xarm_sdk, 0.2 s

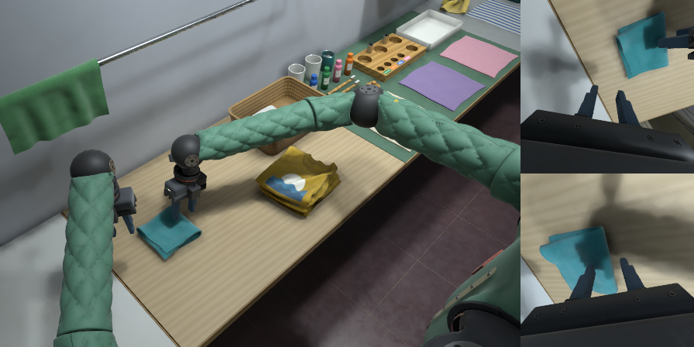R 857 185 45, 0 20 -98, 0 -98 -20, 46. L 838 375 153, -5 -7 -100, -57 -82 9, 33. Base. Camera 144 620 1027, 48 -51 -71, -71 -70 2
right.set_servo_cartesian([857.1, 184.7, 45.1, -168.3, 0.0, 0.2])
right.set_gripper_position(354)
left.set_servo_cartesian([838.4, 375.3, 152.9, 175.0, 0.1, -35.0])
left.set_gripper_position(257)
base.move(0.0, 0.0, 0.0)

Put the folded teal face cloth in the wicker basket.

right.set_servo_cartesian([856.7, 185.7, 42.3, -168.3, 0.0, 0.2])
left.set_servo_cartesian([838.4, 375.5, 152.8, 175.0, 0.1, -35.0])
base.move(0.1, -0.1, 0.0)
